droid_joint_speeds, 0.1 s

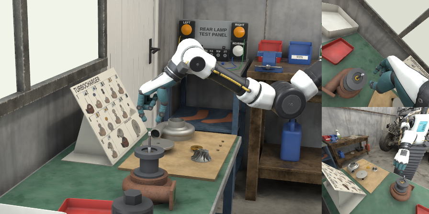R joints 43 6 76 -6 -82 16, 638 -310 234, 3 -1 -100, 94 -33 3, 14, tips 15 26 124, 15 66 125, 6 44 75, -10 40 66, -21 40 59. Torso joints 442. Base. Camera 1022 1155 655, -26 -93 -25, -96 27 2

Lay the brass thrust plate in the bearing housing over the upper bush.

[-0.45, 0.33, 0.46, 0.19, -0.04, 0.47, 0.61, 0.000, -0.055, 0.000, 0.000, 0.055, 0.000, 0.000, 0.000, 0.000, 0.000, 0.000, 0.000, 0.000, 0.000, 0.000, 0.000, 0.000, 0.000, 0.00]
